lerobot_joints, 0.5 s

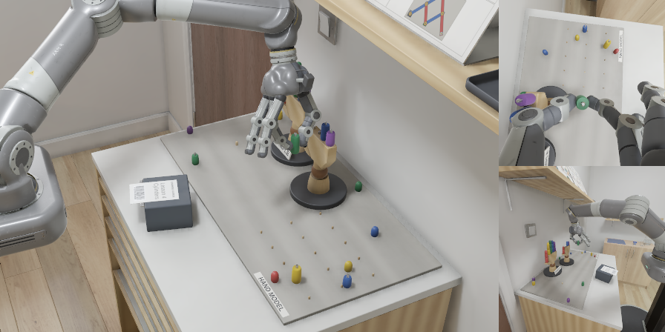R joints -46 64 -78 78 12 89 124, 690 -47 221, -2 -42 -91, -99 -8 6, 13, tips 0 -20 175, 30 98 175, 0 16 178, -30 100 175. Torso joints 735. Base. Camera 100 -1262 1127, 30 75 -59, 93 -37 0
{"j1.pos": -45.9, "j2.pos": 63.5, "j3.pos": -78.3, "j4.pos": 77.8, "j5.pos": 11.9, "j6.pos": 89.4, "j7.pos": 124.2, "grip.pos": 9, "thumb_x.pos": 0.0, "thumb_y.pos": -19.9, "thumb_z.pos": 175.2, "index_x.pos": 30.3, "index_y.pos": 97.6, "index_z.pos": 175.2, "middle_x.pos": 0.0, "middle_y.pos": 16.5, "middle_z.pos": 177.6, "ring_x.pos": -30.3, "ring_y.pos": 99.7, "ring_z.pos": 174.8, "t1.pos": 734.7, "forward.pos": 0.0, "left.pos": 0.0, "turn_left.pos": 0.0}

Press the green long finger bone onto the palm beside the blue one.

{"j1.pos": -36.8, "j2.pos": 67.3, "j3.pos": -74.2, "j4.pos": 51.7, "j5.pos": 5.6, "j6.pos": 103.8, "j7.pos": 123.8, "grip.pos": 0, "thumb_x.pos": 0.0, "thumb_y.pos": 7.2, "thumb_z.pos": 162.2, "index_x.pos": 30.3, "index_y.pos": 94.6, "index_z.pos": 176.2, "middle_x.pos": 0.0, "middle_y.pos": -24.2, "middle_z.pos": 153.5, "ring_x.pos": -30.3, "ring_y.pos": 99.4, "ring_z.pos": 175.0, "t1.pos": 734.7, "forward.pos": 0.1, "left.pos": 0.0, "turn_left.pos": 0.0}
